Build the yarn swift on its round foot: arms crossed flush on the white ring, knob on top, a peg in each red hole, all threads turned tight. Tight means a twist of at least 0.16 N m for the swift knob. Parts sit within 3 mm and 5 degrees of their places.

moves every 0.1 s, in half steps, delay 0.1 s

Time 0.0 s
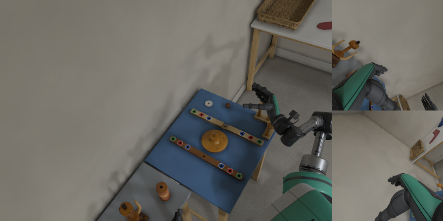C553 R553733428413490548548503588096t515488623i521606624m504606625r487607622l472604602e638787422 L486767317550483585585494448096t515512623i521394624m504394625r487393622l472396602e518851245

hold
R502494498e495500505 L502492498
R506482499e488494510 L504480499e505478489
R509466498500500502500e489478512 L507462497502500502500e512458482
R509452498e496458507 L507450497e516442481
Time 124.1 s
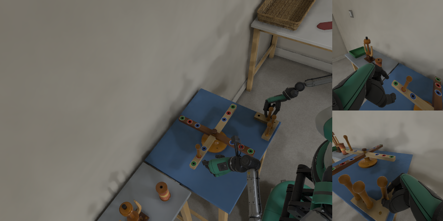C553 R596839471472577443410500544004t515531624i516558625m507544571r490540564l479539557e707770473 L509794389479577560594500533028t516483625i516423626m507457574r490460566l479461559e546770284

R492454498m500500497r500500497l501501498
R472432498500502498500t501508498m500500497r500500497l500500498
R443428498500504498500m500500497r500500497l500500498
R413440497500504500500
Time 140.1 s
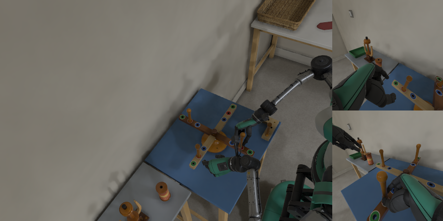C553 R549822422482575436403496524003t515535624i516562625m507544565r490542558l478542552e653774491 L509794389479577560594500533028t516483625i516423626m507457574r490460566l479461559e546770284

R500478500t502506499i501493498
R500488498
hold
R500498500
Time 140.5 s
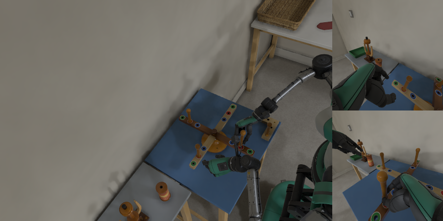C553 R549818422482575436403496524003t516535624i516562625m507544565r490542558l478542552e654772492 L509794389479577560594500533028t516483625i516423626m507457574r490460566l479461559e546770284

hold
hold
hold
R498510500506498499500
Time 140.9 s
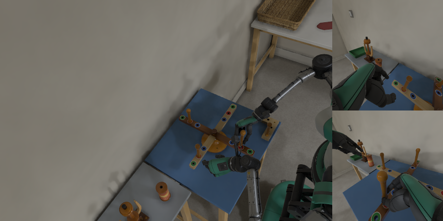C553 R549818422482575436403496524003t516535624i516562625m507544565r490542558l478542552e654772492 L509794389479577560594500533028t516483625i516423626m507457574r490460566l479461559e546770284

R496522499511498498500t500506498
R496530499509500498500
R498530500
R502528500
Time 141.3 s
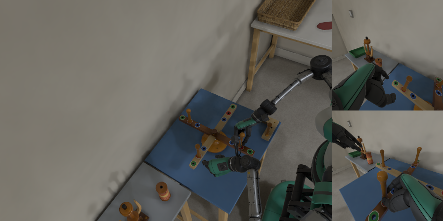C553 R549823422483578440403496523004t516534624i516562625m507544565r490542558l478542552e652773491 L509794389479577560594500533028t516483625i516423626m507457574r490460566l479461559e546770284

R502524502
R502514502t499505499i500495499
Rt499504499i500497499m500500501r500499501l501499501
Rm500500502r500499502l501499502
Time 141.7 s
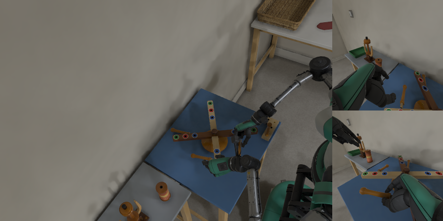C553 R549827422483578440403496523003t515534624i515561625m507544565r490542558l478542552e652775491 L509794389479577560594500533028t516483625i516423626m507457574r490460566l479461559e546770284

Rm500500503
hold
Rt500498501i500502501m500499508r500499507l500498506
Rt500501501i500500501
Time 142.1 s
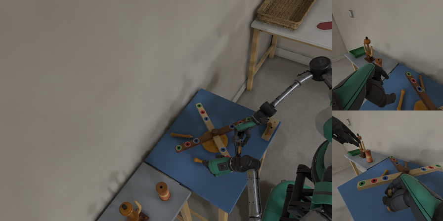C553 R549827422483578440403496523000t515538623i516559624m507544568r490541560l479540554e652775491 L509794389479577560594500533028t516483625i516423626m507457574r490460566l479461559e546770284

Ri500499501
Rt500504500i500497500
Rt500504500i500496500
Rt500504500i500496500
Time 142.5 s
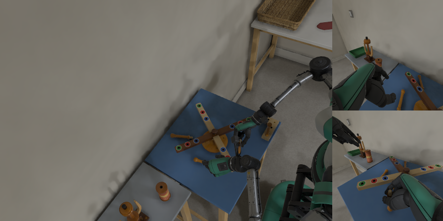C553 R549827422483578440403496523000t515539624i516558625m507543574r490540566l478539560e652775491 L509794389479577560594500533028t516483625i516423626m507457574r490460566l479461559e546770284

R500494500i501496500
R500486500t500502499i500497499m500501499r500500499
R500478500t501505498i501495498m500500497r500500497l501501498
R502474500t501506498i501495498e502482502
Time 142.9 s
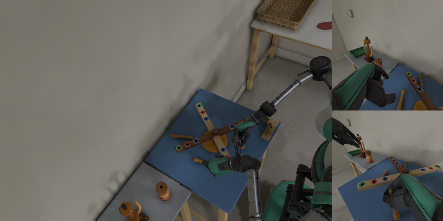C553 R549825422483578440403496523000t515541624i516555625m507543574r490540566l478539560e652775491 L509794389479577560594500533028t516483625i516423626m507457574r490460566l479461559e546770284

R502474498t500504499m500500497r500500497l501500497
R500476498i500497499m500500497r500500497l500500497
R500486500
R500494500m500500498r500501498l500501498
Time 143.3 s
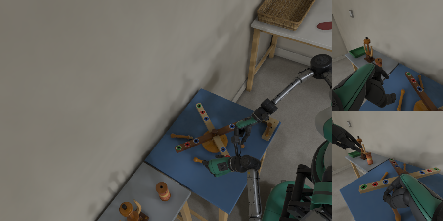C553 R549820422483578440403496523000t515542624i516554625m507543570r490540562l479539556e652772492 L509794389479577560594500533028t516483625i516423626m507457574r490460566l479461559e546770284

hold
Rt501504499i501496499
Rt501505499m500500499
Rt501506498i501495498m500500498r500501499l500500499
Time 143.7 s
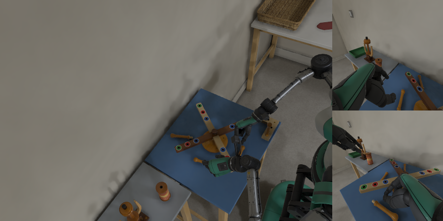C553 R549820422483578440403496523000t515543624i516554625m507544568r490541561l479540555e652772492 L509794389479577560594500533028t516483625i516423626m507457574r490460566l479461559e546770284

Ri501494498m500501498r500501498l500501499
Rt500503499i500497499
Rr500500499l501500500
Rm500500501r500499501
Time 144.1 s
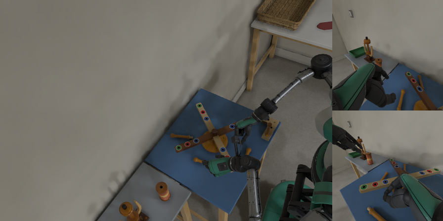C553 R549820422483578440403496523000t515543624i516554625m507544566r490542559l478541554e652772492 L509794389479577560594500533028t516483625i516423626m507457574r490460566l479461559e546770284

Rt500503499
Rl500500501
hold
hold
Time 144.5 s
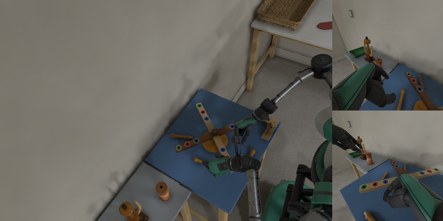C553 R549820422483578440403496523000t515543624i516554625m507544567r490541560l479540554e652772492 L509794389479577560594500533028t516483625i516423626m507457574r490460566l479461559e546770284

hold
hold
hold
hold
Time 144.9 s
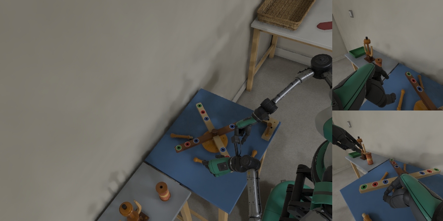C553 R549820422483578440403496523000t515543624i516554625m507544567r490541560l478540555e652772492 L509794389479577560594500533028t516483625i516423626m507457574r490460566l479461559e546770284

Rm500499501
R500494500t500501499i500498499r500500501
R500482500t500494500i500505500m500500502r500500502l500500501
R500464500t500484501i499513501m500500502l500500502
R502442500t500480501i498517501r500500502
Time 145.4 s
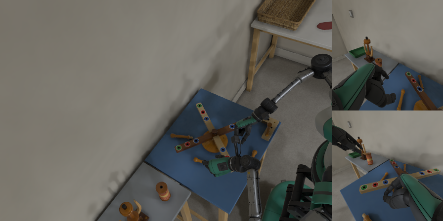C553 R549818422483578440403496523000t515541624i516555625m507544569r490541561l478540555e652771492 L509794389479577560594500533028t516483625i516423626m507457574r490460566l479461559e546770284

R502432498t500485500m499500502r500500502l500500502
R502442498500498500500i499507500m499500502r500500502
R500464498m500500502r500500502l500500502
R500484500m500500502r500500502
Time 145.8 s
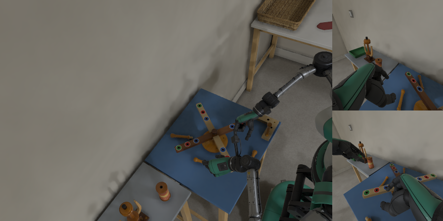C553 R549807422482578440403496523020t515523624i515571626m506544571r490541563l478540557e653768492 L509794389479577561594500533028t516483625i516423626m507457574r490460566l479461559e546770284

Rm500500502
Rm500500502r500499501l501499501
Rr500499501
hold
B501500495
B503500484
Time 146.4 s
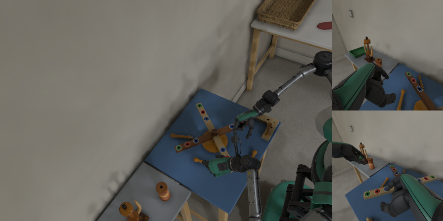C553 R549805422483578440403496523021t515522624i515573626m506543574r490540566l479539559e653767492 L509794389479577560594500533028t516483625i516423626m507457574r490460566l479461559e546770284

B506500469
R500500502 B509500455
B511500443
B513500433
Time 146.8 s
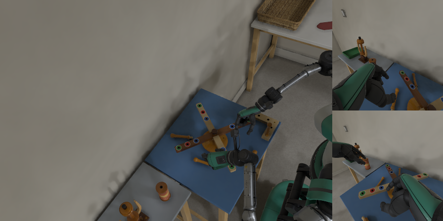C553 R552805430478578441405496530021t515522624i515573626m506543574r490540566l479539559e661767492 L509794400484577562597500526028t516483625i516423626m507457574r490460566l479461559e538770292

B514500426
B515499421
B515499420
B515499421
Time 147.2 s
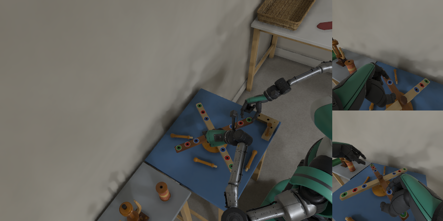C553 R562805450467578447413496549021t515522624i515573626m506543574r490540566l479539559e682767489 L514794429497577564600500506028t516483625i516423626m507457574r490460566l479461559e521770318

B514500425
B513499431
B512500440
B510500451
